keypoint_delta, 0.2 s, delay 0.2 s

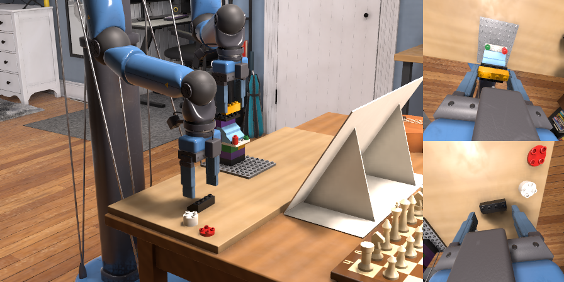R -31 491 1187, 0 100 0, -58 0 -81, 76. L 45 378 1463, 1 100 0, -63 0 -78, 63. Base. Camera 561, 0 31 95, 100 1 0

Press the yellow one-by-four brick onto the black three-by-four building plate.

R500500500501500500501500500 L500502499505499508493500493 B500500500
